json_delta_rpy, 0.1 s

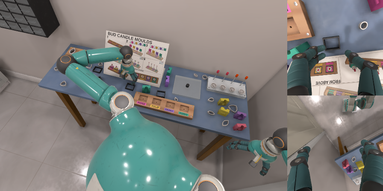R 333 -280 211, 0 0 -100, 0 100 0, 126, tips 0 -75 146, 12 74 147, -12 74 147. L 306 458 69, 1 0 -100, -33 94 0, 50, tips 0 34 146, 12 -33 146, -12 -33 146. Base. Camera -112 -105 929, 39 39 -83, 74 -68 3

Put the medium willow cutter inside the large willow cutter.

{"left": {"position": {"x": 3.0, "y": -7.6, "z": 10.3}, "rotation": {"roll": 0.0, "pitch": 0.0, "yaw": -0.5}, "grip": 0.49}}
